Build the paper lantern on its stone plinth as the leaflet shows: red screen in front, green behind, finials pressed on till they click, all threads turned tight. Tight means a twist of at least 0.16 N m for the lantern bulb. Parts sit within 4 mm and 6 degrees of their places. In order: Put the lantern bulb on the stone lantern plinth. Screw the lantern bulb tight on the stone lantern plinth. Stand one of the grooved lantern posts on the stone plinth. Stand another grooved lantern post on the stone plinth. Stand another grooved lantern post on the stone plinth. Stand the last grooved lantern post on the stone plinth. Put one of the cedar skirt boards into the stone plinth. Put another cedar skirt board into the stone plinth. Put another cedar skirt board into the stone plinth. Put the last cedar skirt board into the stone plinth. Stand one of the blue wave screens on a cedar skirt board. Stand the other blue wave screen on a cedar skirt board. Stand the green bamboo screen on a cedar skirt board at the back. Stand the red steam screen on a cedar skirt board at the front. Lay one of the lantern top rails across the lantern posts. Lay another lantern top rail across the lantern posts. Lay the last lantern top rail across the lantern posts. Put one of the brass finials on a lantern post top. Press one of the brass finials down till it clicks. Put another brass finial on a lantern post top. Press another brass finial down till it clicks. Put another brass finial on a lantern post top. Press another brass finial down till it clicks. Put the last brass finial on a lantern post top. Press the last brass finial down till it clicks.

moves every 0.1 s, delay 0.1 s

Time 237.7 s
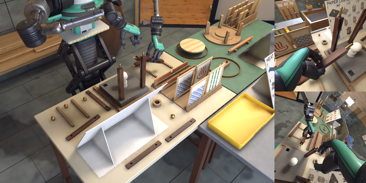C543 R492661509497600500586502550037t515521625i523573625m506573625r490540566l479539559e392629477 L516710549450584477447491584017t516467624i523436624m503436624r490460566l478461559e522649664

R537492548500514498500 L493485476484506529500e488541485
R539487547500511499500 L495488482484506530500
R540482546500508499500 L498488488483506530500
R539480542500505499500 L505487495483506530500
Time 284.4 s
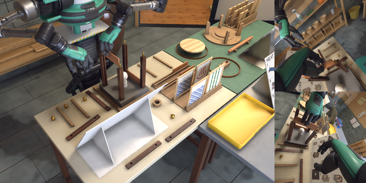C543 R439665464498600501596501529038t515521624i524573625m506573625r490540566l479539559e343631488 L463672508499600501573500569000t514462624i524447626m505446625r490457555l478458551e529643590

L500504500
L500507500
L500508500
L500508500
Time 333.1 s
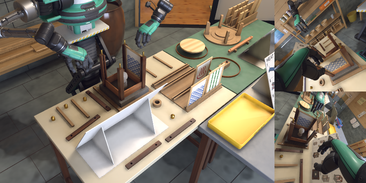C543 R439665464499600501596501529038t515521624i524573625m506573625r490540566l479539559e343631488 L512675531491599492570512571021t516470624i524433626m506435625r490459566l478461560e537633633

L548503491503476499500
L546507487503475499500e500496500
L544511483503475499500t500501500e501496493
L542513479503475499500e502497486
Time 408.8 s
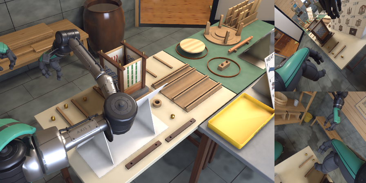C543 R416658442501600503409499541036t515521625i524572625m506572625r490540566l479539560e487631369 L358664467500600501411500455024t515473624i524434626m506434625r490459566l478461560e266630412

R522501493
R537503488
R549505484
R558507482
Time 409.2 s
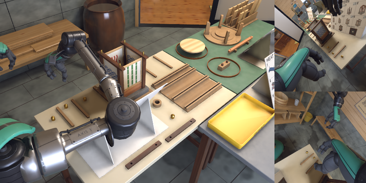C543 R424658440501600503409499541037t515521625i524573625m506573625r490540566l479539560e490633363 L358664467500600500411500455024t515473624i524434626m506434625r490459566l478461560e266630412

R562508480e517502459
R564508479e514499460
R565507479e511498462
R565506478
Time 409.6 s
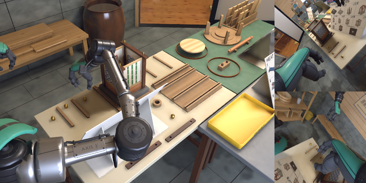C543 R450662432501600504409499541038t515521625i524573625m506573625r490540566l479539560e497634347 L358664467500600500411500455024t515473624i524434626m506434625r490459566l478461560e266630412

R564505478
R563504478499502500500
R563507478499504500500
R561511478499508500500
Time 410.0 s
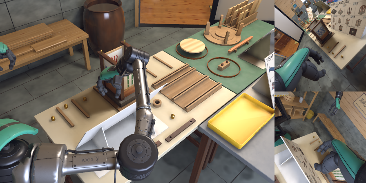C543 R477664423500600503409499542038t515521625i524573625m506573625r490540566l479539560e500634334 L358664467500600500411500455024t515473624i524434626m506434625r490459566l478461560e266630412

R557517479499511500500
R551525481498514500500
R543534484498516500500
R532546488498516500500
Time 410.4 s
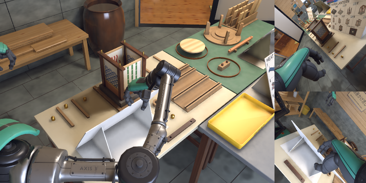C543 R502671414500600502417499555038t515521625i524573625m506573625r490540566l479539560e500634325 L358664467500600501411500455024t515473624i524434626m506434625r490459566l478461560e266630412

R522555491499515500500e499503487
R511561495499512500500
R504564497500509499500
R496568500500505500500
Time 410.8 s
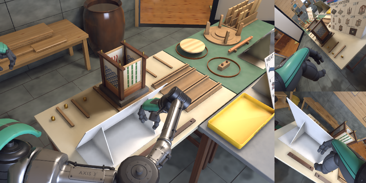C543 R512693410499600499430500572038t515521625i524573625m506573625r490540566l479539560e500636319 L358664467500600501411500455024t515473624i524434626m506434625r490459566l478461560e266630412

R492567502
R490563503
R490556503500500499500
R493542502e497514512
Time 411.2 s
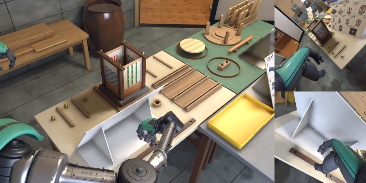C543 R509721410499600499433500575038t515521625i524573625m506573625r490540566l479539560e499645323 L358664467500600501411500455024t515473624i524434626m506434625r490459566l478461560e266630412

R496529501
R499513501
hold
R501499500
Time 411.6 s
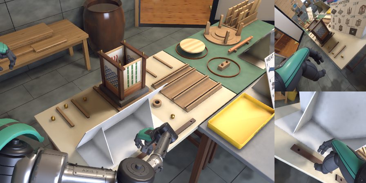C543 R507735411499600499433500575038t515521625i524573625m506573625r490540566l479539560e498650327 L358664467500600501411500455024t515473624i524434626m506434625r490459566l478461560e266630412

hold
R500501500
R499507500
R500515499
R500519499
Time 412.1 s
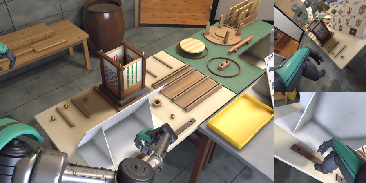C543 R508736411500600499433500575038t515521625i524573625m506573625r490540566l479539560e497650327 L358664467500600501411500455024t515473624i524434626m506434625r490459566l478461560e266630412

R500518500
R500511500
hold
hold
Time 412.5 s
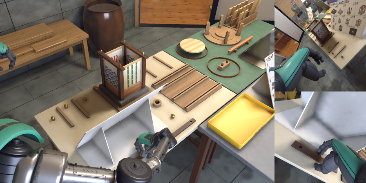C543 R508742411500600499434500575038t515520625i524573625m506573625r490540566l479539560e496653330 L358664467500600501411500455024t515473624i524434626m506434625r490459566l478461560e266630412

hold
Rt500504500i500498500m500497500
Rt500506500i500496500m500495500
hold
Rt500506500i500496500m500495500
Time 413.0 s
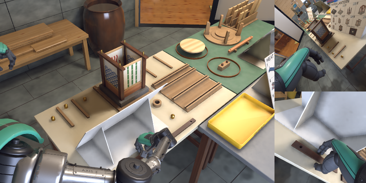C543 R508742411500600499434501575034t515521625i524571625m506570625r490540566l479539560e496653329 L358664466500600501411500455024t515473624i524434626m506434625r490459566l478461560e266630412

Rt500506499i500496500m500495500
Rt500507499i500496500m500495500
Ri500496500m500495500
Ri500496500m500495500
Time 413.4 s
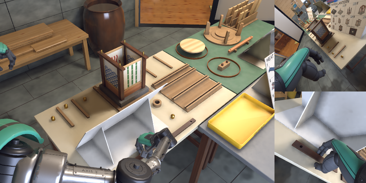C543 R508742410500600499434501575028t515523625i524566625m506565625r490540566l479539560e496653329 L358664466500600501411500455024t515473624i524434626m506434625r490459566l478461560e266630412

Rt500506500i500496500m500495500
Ri500496500m500495500
Rt500503500i500496500m501500500
Rt500501499i500496500
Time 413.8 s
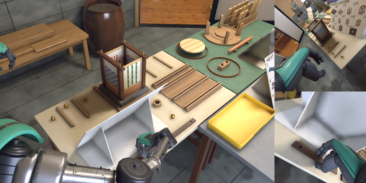C543 R508742411500600499434501575020t515525625i524561625m506560626r490540566l479539560e496653330 L358664466500600501411500455024t515473624i524434626m506434625r490459566l478461560e266630412

Ri500495500
Rt500507499i500499500m499497499
Rt501513498i499498499m499495499r500501498l500501498
Rt501518496i499497498m499493497r500500497l501500497
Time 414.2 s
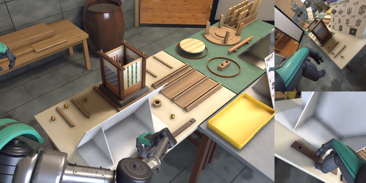C543 R508742411500600499434500575020t515524625i524558626m507560625r490540566l479539560e496653330 L358664467500600501411500455024t515473624i524434626m506434625r490459566l478461560e266630412

R499504499i499495498
Ri499494498m500493497r500500497l501500497
Rr500500497
Rl500500498
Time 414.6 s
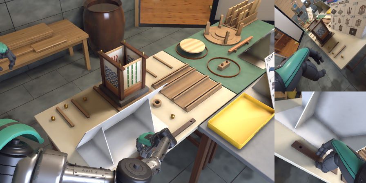C543 R508742411500600499434501575017t515527624i523560625m506559625r490540563l479539557e496653329 L358664466500600501411500455024t515473624i524434626m506434625r490459566l478461560e266630412

Rr500500497l500500498
R499502499 L502499500
R499492500r500501497l500501498 L506496499
R499480500500500500500 L512492497
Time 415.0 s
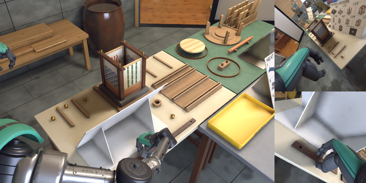C543 R508742410500600499434501575017t515527624i523559625m507559625r490540559l479539554e496653329 L358664466500600501411500455024t515473624i524434626m506434625r490459566l478461560e266630412

R501462500 L520488493
R501450500r499501499l500501498 L526485489
R501441500 L523486488
R502437501 L515488489
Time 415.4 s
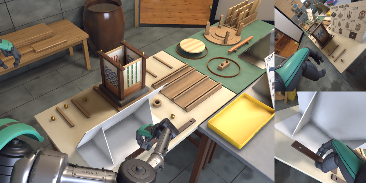C543 R508725411500600499434501575017t515527624i523560625m507559625r490541557l478541552e498647324 L367659463500600500411500455024t515473624i524434626m506434625r490459566l478461560e270631417

R501435501r500501499l500501499e503477488 L506493494
R500435502e502480491
R499435504e502484497 L500500500
R498435506
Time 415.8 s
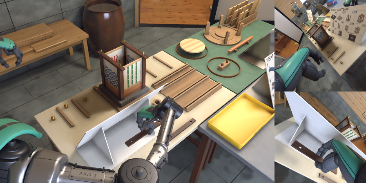C543 R508698411501600499434501575017t515527624i523560625m507559625r490542556l478542551e500638319 L369656461500600501411500455024t515473624i524434626m506434625r490459566l478461560e272631420

R495436510
R491439514
R485448519
R480459523
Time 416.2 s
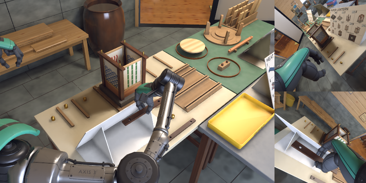C543 R505669417500600499434501575017t515527624i523560625m507559625r490542556l478542551e500633323 L370657461500600501411500455024t515473624i524434626m506434625r490459566l478461560e272631420

R473474530
R466487536e499498531
R460498541
R456505544
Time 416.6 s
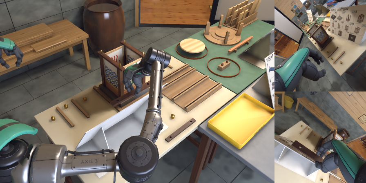C543 R493662430500600499434501575017t515527624i523560625m507559625r490542556l478542551e500633332 L370657461500600501411500455024t515473624i524434626m506434625r490459566l478461560e272631420

R454508546
R454506546
R455500547e484498544
R456494546
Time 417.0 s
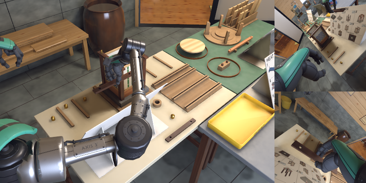C543 R474665449500600498434501575017t515527624i523560625m507559625r490542556l478542551e496634350 L370657461500600501411500455024t515473624i524434626m506434625r490459566l478461560e272631420

R459488543
R464486537
R474487528
R483490518
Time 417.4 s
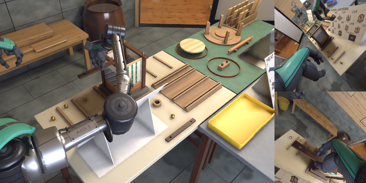C543 R457660466500600498433501575017t515527624i523560625m507559625r490542556l478542551e487631368 L369657461500600501411500455024t515473624i524434626m506434625r490459566l478461560e272631420

R492494509
hold
hold
hold
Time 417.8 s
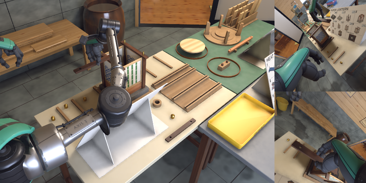C543 R454658469500600499434501575017t515527624i523560625m507559625r490542556l478542551e483630374 L370657461500600501411500455024t515473624i524434626m506434625r490459566l478461560e272631420

hold
Rm499492496r500501499
hold
B500503497
B500508493
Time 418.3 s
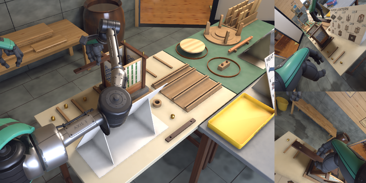C543 R454658469500600499434501575017t515527624i523560625m506559625r490543556l478542551e483630374 L369657461500600501411500455024t515473624i524434626m506434625r490459566l478461560e272631420

B499513488
B499517485
B499521481
B500526478
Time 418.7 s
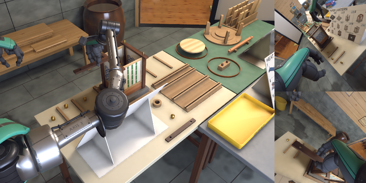C543 R454658468500600499436501577017t515527624i523560625m506559625r490543555l478542550e480630372 L369657463500600501410500457024t515473624i524434626m506434625r490459566l478461560e270631424

B500530474
B500533470
B499536467
B499540464
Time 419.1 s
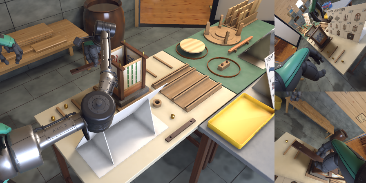C543 R452658467500600499442501581017t515527624i523560625m506559625r490543555l478542550e470630369 L367657468500600501407500464024t515473624i524434626m506434625r490459566l478461560e266631437

B499544461
B500547458
B500549456
B500552454
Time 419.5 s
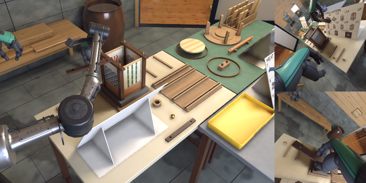C543 R449658464500600499451501587017t515527624i523560625m506559625r490543555l478542550e456630365 L364656474500600501403500475024t515473624i524434626m506434625r490459566l478461560e260631455

B500554452
B500556449
B500558448
B500560447
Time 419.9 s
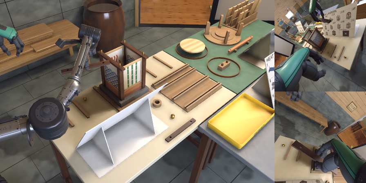C543 R445658462500600499464501593017t515527624i523560625m506559625r490543555l478542550e438630362 L363657484500600501401500489024t515473624i524434626m506434625r490459566l478461560e257631480

B501561446
B501561445
B501562444
B500562444
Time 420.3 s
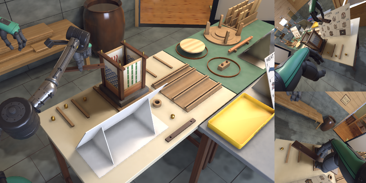C543 R440658460500600499479501598017t515527624i523560625m506559625r490543555l478542550e417630362 L362657495500600500400500505024t515473624i524434626m506434625r490459566l478461560e257631507

B500562444
B500561445
B500561446
B500560447
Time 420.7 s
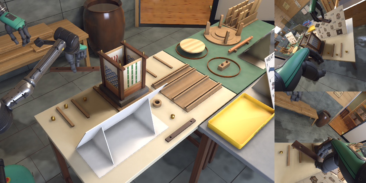C543 R433658458500600499498501600017t515527624i523560625m506559625r490543555l478542550e391630367 L364656507500600500403500523024t515473624i524434626m506434625r490459566l478461560e264631542

B501559448
B501557449
B500555450
B500552452
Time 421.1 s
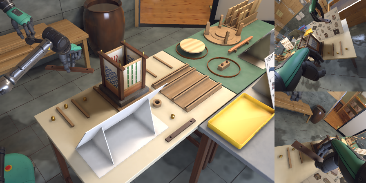C543 R429658458499600499511501599017t515527624i523560625m506559625r490543555l478542550e377630373 L366657516501600500407500536024t515473624i524434626m506434625r490459566l478461560e271631561

B500550455
B499548458
B499545460
B500541463
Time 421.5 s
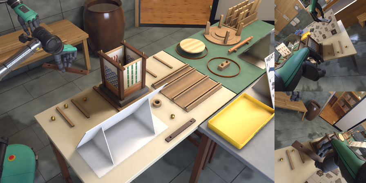C543 R425658458499600499525501597017t515527624i523560625m506559625r490543555l478542550e361630381 L370657524500600500412500548024t515473624i524434626m506434625r490459566l478461560e281631581

B500538466
B499534469
B499531472
B499527476
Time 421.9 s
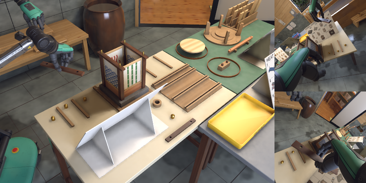C543 R421658459499600499534501594017t515527624i523560625m506559625r490543555l478542550e350630388 L374657530500600500418500557024t515473624i524434626m506434625r490459566l478461560e291631596

B500523480
B500518484
B500514487
B499510491
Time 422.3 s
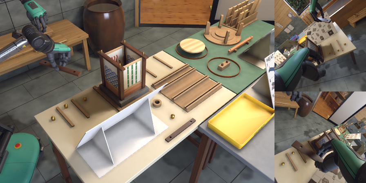C543 R419658460499600499540501592017t515527624i523560625m506559625r490543555l478542550e344630393 L376657534501600500422500562024t515473624i524434626m506434625r490459566l478461560e298631604

Rt501514497 B499505495
B500503498
B502504496
B504509492
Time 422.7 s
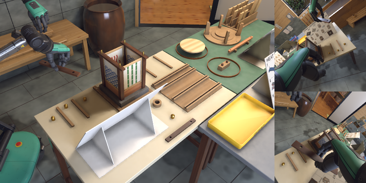C543 R418658460499600500542501591017t515527625i523560625m506559625r490543555l478542550e342630395 L377656534501600500423500563024t515473624i524434626m506434625r490459566l478461560e301631607

B506515487
L501501503 B508522482
B510527478
B512532473
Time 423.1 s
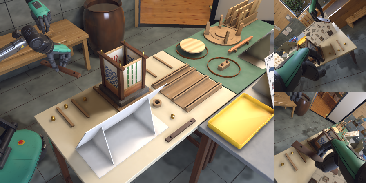C543 R420658460499600500545501589017t515527625i523560625m506559625r490543555l478542550e341630398 L381656536501600500425500566024t515473624i524434626m506434625r490459566l478461560e307631611

B515536469
B517541465
B519545461
B520549457
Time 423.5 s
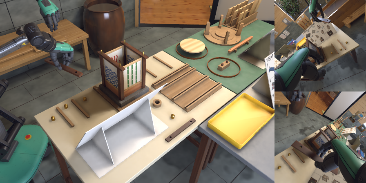C543 R423658462499600500553501585017t515527625i523560625m506559625r490543555l478542550e340630407 L391656541501600500431500572024t515473624i524434626m506434625r490459566l478461560e324631622

B522553454
B524556452
B526559449
B527562446
